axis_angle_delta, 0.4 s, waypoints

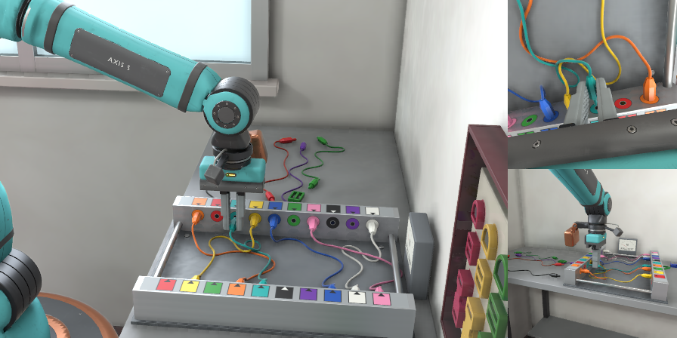R 559 -40 50, 0 0 -100, -100 0 0, 12. Camera 712 -1121 651, -10 91 -41, 99 11 0

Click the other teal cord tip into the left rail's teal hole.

position: 0.0 0.9 0.0; gripper: 0.0
